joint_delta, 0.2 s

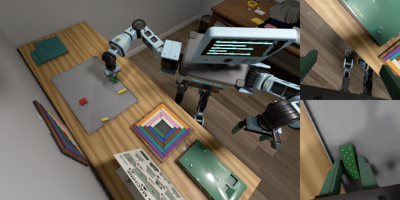R joints 113 134 -93 116 92 -78 -69, 146 -635 21, 0 0 -100, 77 -64 0, 28. L joints 156 37 -92 95 -61 105 -118, 478 182 295, 0 0 -100, 0 -100 0, 110. Torso joints 322. Base. Camera 825 -191 948, -52 -12 -85, -26 96 3

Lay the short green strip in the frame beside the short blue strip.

R497495501495504495500487 B500500500
